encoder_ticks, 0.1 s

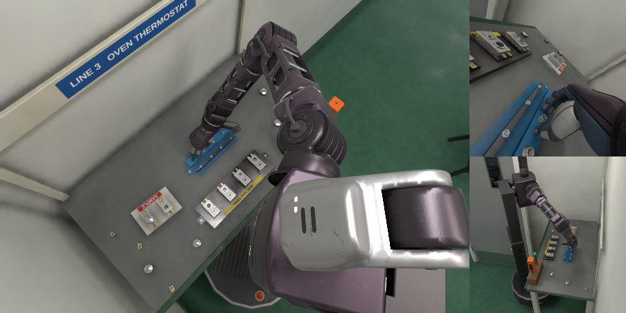R joints 46 67 -110 89 -4 11 50, 316 -281 846, 1 0 -100, 51 86 1, 27, tips 13 19 104, 20 58 105, 6 59 105, -8 34 55, -18 33 50. Torso joints 854. Base. Camera 186 53 1824, 1 -32 -95, -97 -23 6
2569,2805,794,3057,1998,2174,2622,27,13,19,104,20,58,105,6,59,105,-8,34,55,-18,33,50,854,0,0,2048

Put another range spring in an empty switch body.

2567,2804,795,3056,1998,2174,2621,25,13,22,104,20,56,105,6,56,105,-8,34,55,-18,32,50,854,0,0,2048
